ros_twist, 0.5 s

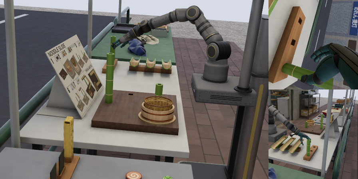R 634 -271 125, 51 -49 -71, 69 72 1, 49, tips 12 9 104, 18 70 105, 4 70 105. Base. Camera 399 1877 582, 5 -95 -32, -100 -7 6

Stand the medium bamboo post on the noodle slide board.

twist: {linear: {x: 0.001, y: 0.002, z: -0.001}, angular: {x: 0.00, y: 0.00, z: 0.00}}
gripper: {position: 0.049}
thumb: {thumb_x: 0.000, thumb_y: 0.000, thumb_z: 0.000}
index: {index_x: 0.000, index_y: 0.000, index_z: 0.000}
middle: {middle_x: 0.000, middle_y: 0.000, middle_z: 0.000}
cmd_vel: {linear: {x: 0.000, y: 0.000}, angular: {z: 0.000}}
